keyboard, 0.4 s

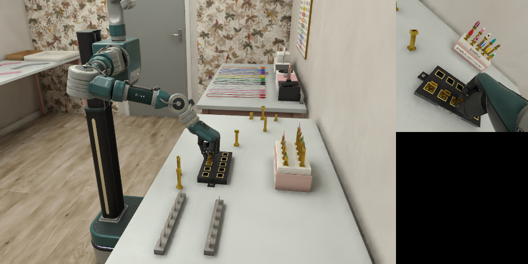R 31 528 1040, 1 100 -2, 97 -2 -23, 1, tips 15 34 125, 16 56 126, 6 44 70, -10 41 63, -21 39 56. Base. Camera 579, -1 39 92, 100 2 0

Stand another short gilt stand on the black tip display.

> d3 r22 w4 z9 thumb 0 -5 0 index -1 8 0 middle 0 0 2 ring 0 0 2 little 0 0 1
